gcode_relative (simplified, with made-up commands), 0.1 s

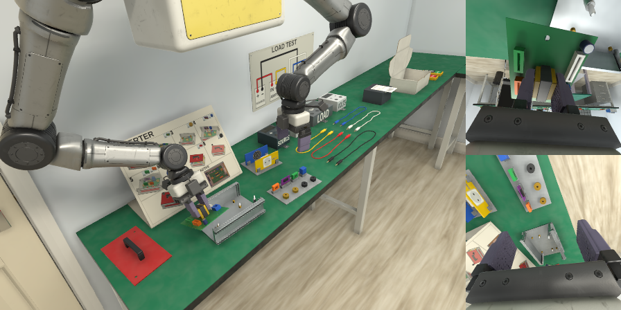R -49 -227 232, 0 0 -100, -96 27 0, 94. L 30 106 126, -43 -7 -90, 0 -100 8, 28. Base. Camera -550 444 694, 66 -55 -52, -68 -72 -10

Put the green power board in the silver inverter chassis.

T2 G91 G1 X1.5 Y-3.9 Z2.3 A0.1 B-4.2 C-5.0 S0.0
